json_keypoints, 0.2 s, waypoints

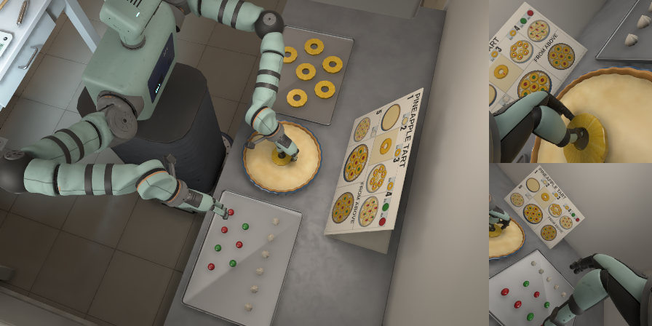R 414 -377 269, 0 0 -100, 100 0 0, 81, tips 13 -10 103, 20 89 104, 5 90 105. L 546 -82 33, 0 0 -100, -98 18 0, 7, tips 13 -26 104, 13 -54 105, 6 -37 54. Base. Camera 694 -605 1293, -20 34 -92, 94 32 -9
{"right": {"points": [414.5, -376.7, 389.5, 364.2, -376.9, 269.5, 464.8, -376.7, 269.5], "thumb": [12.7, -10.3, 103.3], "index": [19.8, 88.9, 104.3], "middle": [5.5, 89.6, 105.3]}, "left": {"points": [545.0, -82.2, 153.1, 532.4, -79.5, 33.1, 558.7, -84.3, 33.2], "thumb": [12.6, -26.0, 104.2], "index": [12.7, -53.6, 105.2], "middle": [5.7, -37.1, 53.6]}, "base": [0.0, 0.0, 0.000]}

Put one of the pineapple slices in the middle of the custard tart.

{"right": {"points": [414.8, -376.8, 389.4, 364.3, -376.9, 269.5, 464.9, -376.7, 269.3], "thumb": [12.6, -10.3, 103.3], "index": [19.8, 89.0, 104.3]}, "left": {"points": [545.8, -81.7, 152.0, 532.6, -79.6, 32.1, 557.4, -84.2, 31.9], "thumb": [12.6, -24.8, 104.2], "index": [12.8, -54.6, 105.2], "middle": [5.6, -37.1, 53.5]}, "base": [0.5, 0.6, 0.000]}
